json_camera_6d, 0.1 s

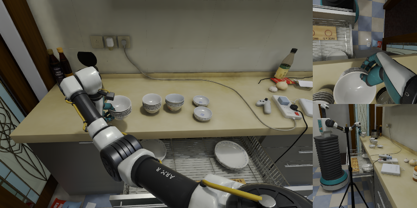R -207 47 718, 36 20 91, -47 88 -1, 12, tips 15 34 123, 25 61 125, 5 62 124, -12 54 120, -27 60 109. Base. Head -38 37. Camera 1487, 1 -79 -62
{"arm": {"position": [-0.207, 0.047, 0.718], "rotation": [0.807, 0.419, -0.416, -0.465, 0.885, -0.011], "gripper": 0.012, "thumb": [0.015, 0.034, 0.123], "index": [0.025, 0.061, 0.125], "middle": [0.005, 0.062, 0.124], "ring": [-0.012, 0.054, 0.120], "little": [-0.027, 0.060, 0.109]}, "base": [0.000, 0.000, 0.000], "head": [-0.661, 0.644]}

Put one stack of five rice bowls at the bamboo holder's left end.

{"arm": {"position": [-0.203, 0.058, 0.709], "rotation": [0.698, 0.509, -0.504, -0.562, 0.825, 0.055], "gripper": 0.000, "thumb": [0.019, 0.066, 0.107], "index": [0.020, 0.040, 0.115], "middle": [0.005, 0.052, 0.120], "ring": [-0.012, 0.053, 0.120], "little": [-0.027, 0.060, 0.109]}, "base": [0.000, 0.000, 0.000], "head": [-0.660, 0.644]}
